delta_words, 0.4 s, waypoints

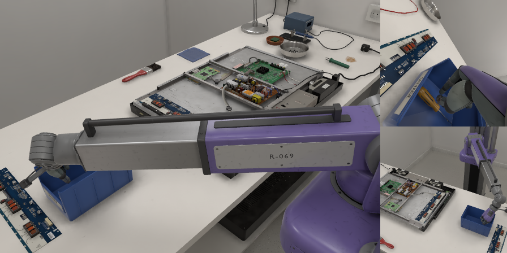R -378 712 719, 25 95 17, -65 3 76, 0, tips 15 38 122, 17 54 121, 6 35 82, -8 30 74, -18 31 65. Camera 1596, -1 59 80, 100 2 0

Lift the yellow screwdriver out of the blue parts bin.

R left 8 down 11 near 5 tipnear 7 ccw 1 tipleft 5 open 20t500482500i498521502m500501503r499501505l499502504
